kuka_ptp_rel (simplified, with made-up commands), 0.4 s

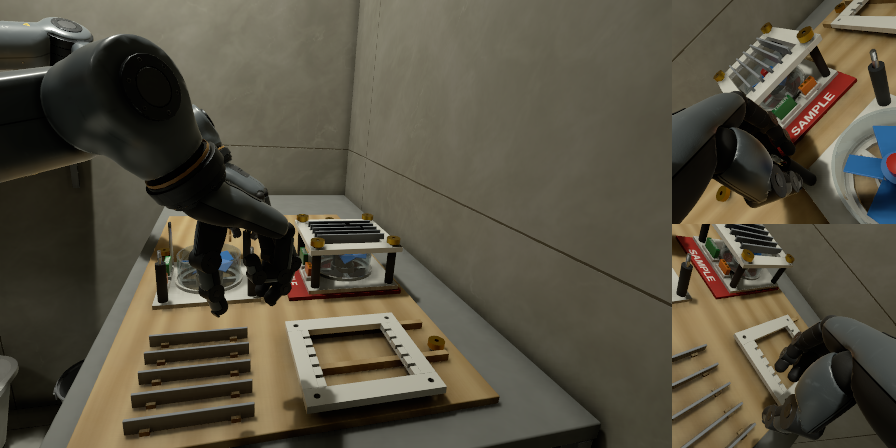R joints 41 62 -37 111 60 -66 25, 618 -195 967, 0 0 -100, 90 43 0, 38, tips 17 20 124, 26 74 125, 6 74 124, -13 40 66. L joints 85 70 -104 108 54 -34 66, 640 179 906, 0 -4 -100, -97 25 -1, 19, tips 17 -29 124, 25 -65 124, 6 -64 124, -13 -42 58. Torso joints 634. Base. Camera 602 -574 1171, 27 91 -31, 96 -26 7

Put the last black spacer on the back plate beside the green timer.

R: PTP_REL {A1 0.10, A2 -0.08, A3 -0.07, A4 0.04, A5 -0.11, A6 -0.11, A7 0.12}
R: GRIP(37.5)
L: PTP_REL {A1 3.76, A2 4.80, A3 0.67, A4 2.48, A5 7.99, A6 -1.28, A7 -7.09}
L: GRIP(21.6)
L: SET_ring({ring_x 0.2, ring_y 1.6, ring_z 4.2})
